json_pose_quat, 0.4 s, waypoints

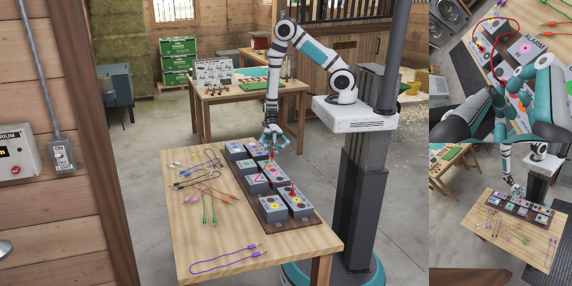R 387 45 156, 7 75 -66, 7 -66 -75, 26, tips 0 28 100, 26 -8 108, 17 11 148, -8 11 146, -26 -9 108. Base. Camera 686 1478 891, 0 -91 -42, -100 3 -5
{"arm": {"position": [0.387, 0.045, 0.156], "rotation": [0.410, -0.911, -0.020, -0.046], "gripper": 0.026, "thumb": [0.000, 0.028, 0.100], "index": [0.026, -0.008, 0.108], "middle": [0.017, 0.011, 0.148], "ring": [-0.008, 0.011, 0.146], "little": [-0.026, -0.009, 0.108]}, "base": [0.000, 0.000, 0.000]}

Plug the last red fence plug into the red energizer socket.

{"arm": {"position": [0.381, 0.030, 0.121], "rotation": [0.435, -0.894, 0.074, -0.080], "gripper": 0.012, "index": [0.026, -0.009, 0.108], "middle": [0.008, 0.011, 0.146], "ring": [0.002, 0.009, 0.142], "little": [-0.026, -0.008, 0.109]}, "base": [0.001, 0.000, 0.000]}
